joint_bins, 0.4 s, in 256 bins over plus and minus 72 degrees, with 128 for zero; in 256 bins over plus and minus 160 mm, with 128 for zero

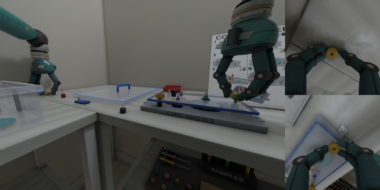R joints 132 51 -85 103 104 -85 -146, 485 -41 59, 0 -1 -100, -71 -71 0, 16, tips 0 -16 146, 12 17 147, -12 17 147. L joints 93 119 -85 79 -65 74 -77, 378 672 17, 0 0 -100, 56 -83 0, 33, tips 0 26 145, 12 -24 146, -12 -24 146. Torso joints 308. Base. Head 28 12. Camera 169 44 103, 86 46 -21, 47 -88 0

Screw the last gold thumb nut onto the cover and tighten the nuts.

128 128 126 128 128 130 159 2 128 128 128 128 128 128 128 128 128 128 128 128 128 128 128 128 68 128 128 128 128 128 128 128 128 128 128 128 128 128 128 128
